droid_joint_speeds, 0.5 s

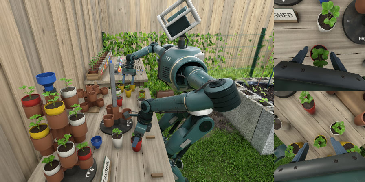R joints 117 82 -125 128 -86 64 -16, 365 -282 128, 15 27 -95, 86 -50 -1, 74. L joints 4 99 -31 137 -115 50 38, 325 336 67, 30 -8 -95, -26 -96 0, 74. Torso joints 299. Base. Camera 341 955 611, -4 -91 -41, -100 5 -2

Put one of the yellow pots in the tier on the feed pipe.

[0.00, 0.00, 0.00, 0.00, 0.00, 0.00, 0.00, 0.33, 0.02, 0.00, 0.03, 0.02, 0.02, 0.04, 0.02, 0.52, 0.000, 0.000, 0.000, 0.000]
